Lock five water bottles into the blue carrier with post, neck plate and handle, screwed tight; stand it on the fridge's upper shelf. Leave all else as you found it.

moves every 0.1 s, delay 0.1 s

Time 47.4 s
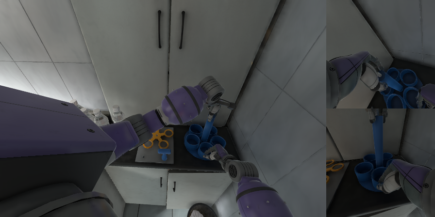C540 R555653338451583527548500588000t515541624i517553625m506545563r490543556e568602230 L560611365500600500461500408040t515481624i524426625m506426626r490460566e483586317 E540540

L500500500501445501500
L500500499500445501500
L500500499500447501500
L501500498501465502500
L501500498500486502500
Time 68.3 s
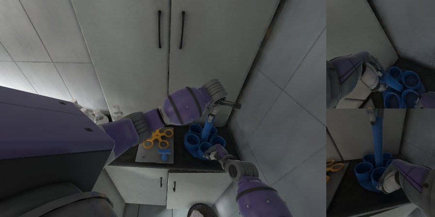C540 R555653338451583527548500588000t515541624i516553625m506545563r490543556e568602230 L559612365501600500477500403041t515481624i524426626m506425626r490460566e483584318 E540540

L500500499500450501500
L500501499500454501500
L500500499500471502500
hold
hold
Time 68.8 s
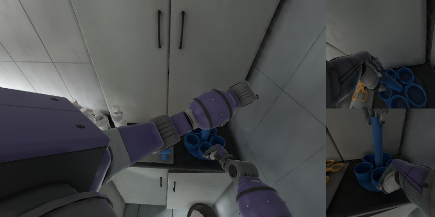C540 R554653338450583527548500588000t515541624i516553625m506545563r490543556e567602230 L559612365500600500539500408041t515481624i524426626m506425626r490460566e500581313 E540540

hold
L501501499500500500500t500497500i500503500m500503500
Lt500495500i500505500m500505500
Lt500495500i500505500m500505500
Lt500495500i500506500m500505500
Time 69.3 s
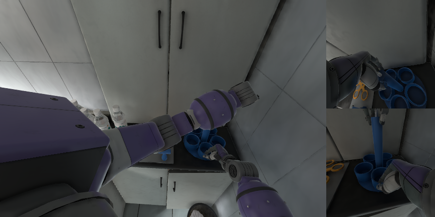C540 R555653338450583527548500588000t515541624i516553625m506545563r490543556e568602230 L559612365500600500539500408034t515478624i524430626m506429626r490460566e501581313 E540540

Lt500496500i500506500m500505500
Lt500501500i500501500m500505500
Lt500494499i499505499m500503499
Lt502479494i498511497m500508496r500500498
Lt502472491i498515496m500511495r500500497
Lm500511495
Li498515495m500512495r500500497
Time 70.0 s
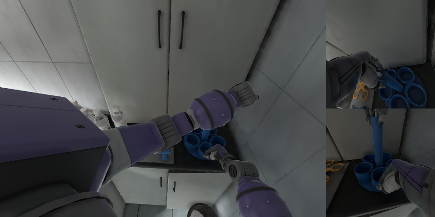C540 R555653338450583527548500588000t515541624i516553625m506545563r490543556e568602230 L559612365500600500539500408026t515474624i524433626m506434625r490460563e501581313 E540540

Lr500500497
Lt503474492
Lr500500497
hold
hold
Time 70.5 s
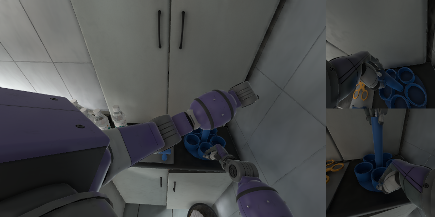C540 R555653338451583527548500588000t515541624i516553625m506545563r490543556e568602230 L559612365500600500539500408026t515474624i525433626m507434625r490460559e501581313 E540540

L500500500500504500500r500499498
L500500500500521500500
L500500500500539500500e462511512
L499500500500547500500t503472490i497516495m499513495r500499499
L499500500499550500500t504469488i497517494m499514494
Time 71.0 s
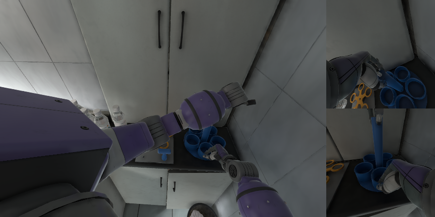C540 R555653338450583527548500588000t515541624i516553625m506545563r490543556e568602230 L559612365500600500501500400026t515474624i524433626m507434625r490459557e492583315 E540540

L500500499499550499500t504465486i497519493m499516493r500499499
L500500499499550499500t503464485i497521493
L500500499499550499500
L499500500499551499500t503465486
L499500499499549499500
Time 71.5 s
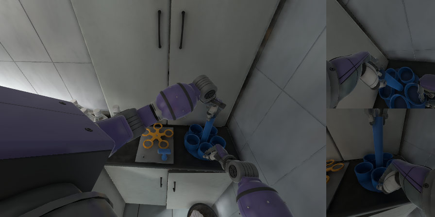C540 R554653338450583527548500588000t515541624i517552625m506545563r490543556e568602229 L559612365499600500420499440025t516473624i524432626m506434625r490457556e474582322 E540540

L500500499499550499500
L500500499499550500500
L500500499499546500500
L501499499499529499500
L501499499500511499500
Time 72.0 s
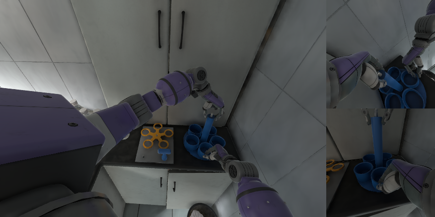C540 R554653338450583527548500588000t515541624i517552625m506545563r490543556e567602229 L559612365500600500403500526025t516473624i524433626m506434625r490457556e481571327 E540540

hold
hold
Lt502473490i498516495m500513495
Lt501490498i499505499m500504499
Lt500501500i500499500m500499500
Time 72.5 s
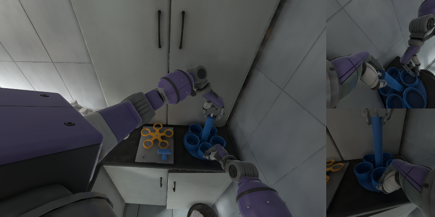C540 R554653338450583527548500588000t515541624i517552625m506545563r490543556e568602229 L559612365500600500404500527026t515474624i524432626m506434625r490457556e481571328 E540540

Lt500501500i500499500m500499500
Lt500501500i500498500m500498500
Lt501501500i500498500m500498500
Lt501505500i500495500m500495500r500501502
Lt501507500m500493500r500501505
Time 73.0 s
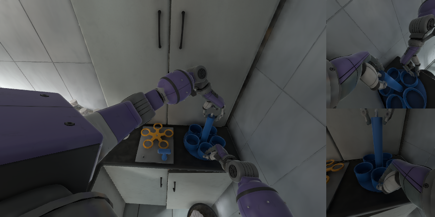C540 R555653338451583527548500588000t515541624i517552625m506545563r490543556e568602230 L559612365500600500404500527032t515477624i524429626m505430626r490457556e481571328 E540540

Lt500504500m501495500r500502506
Li499499500m501499500r500502506
L500500500500497500500t499499500r500501505
L500501500500479501500
L499501501500460501500r500500502
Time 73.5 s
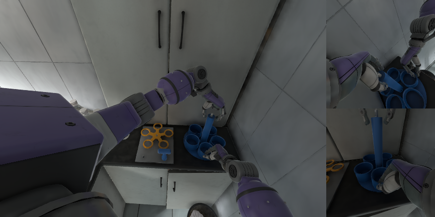C540 R554653338450583527548500588000t515541624i517552625m506545563r490543556e568602230 L559612365500600500402500521041t515482624i524426626m506426626r490460564e481571327 E540540

L499500500500453500500r500500501
L500499499500451499500
L501500499500450500500
L501500500500451500500
L500500500500451500500
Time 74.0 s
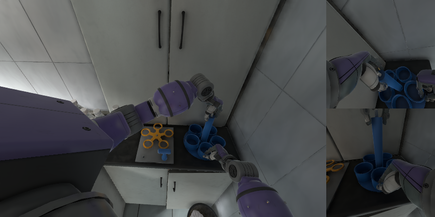C540 R554653338450583527548500588000t515541624i516552625m506545563r490543556e568602230 L559612365500600499428499430041t515481624i523426626m506426626r490460566e473581323 E540540

L500501500500450500500
L501500500500449501500
L501500500500449501500
L500500499500450501500
L500500499500453502500
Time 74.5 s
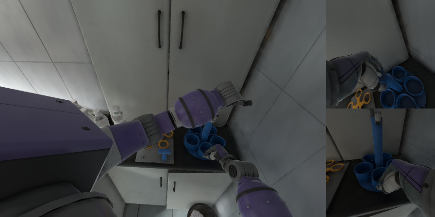C540 R554653338451583527548500588000t515541624i516552625m506545563r490543556e568602230 L559612365502600499505499400041t515481624i523426626m506426626r490460566e487583317 E540540

L500500499500472502500
L500500499500490502500
hold
L500500499
L500501499500500500500
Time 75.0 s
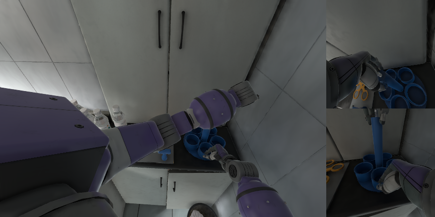C540 R555653338451583527548500588000t515541624i516553625m506545563r490543556e568602230 L559612365500600500539500408041t515481624i523426626m506426626r490460566e501580313 E540540

hold
L500500500t500494500i500506500m500505500
hold
Li500507500m500506500
L500500500t500495500i500507500m500506500
